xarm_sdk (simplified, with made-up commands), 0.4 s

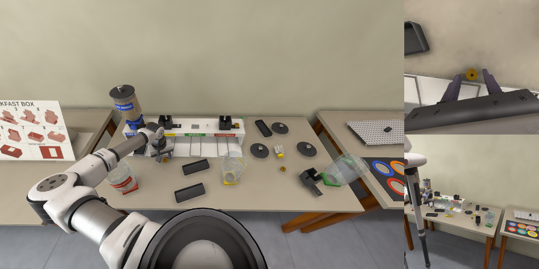R 695 207 29, 1 0 -100, -38 93 -1, 49. Base. Head 1 49. Camera 248 1 735, 66 1 -75, 1 -100 0
arm.set_servo_cartesian([695.1, 207.4, 28.9, -179.7, 0.4, -157.9])
arm.set_gripper_position(379)
base.move(0.0, 0.0, 0.0)
head.move(0.5, 48.6)

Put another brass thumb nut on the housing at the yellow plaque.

arm.set_servo_cartesian([695.1, 207.7, 16.1, -179.6, 0.5, -157.9])
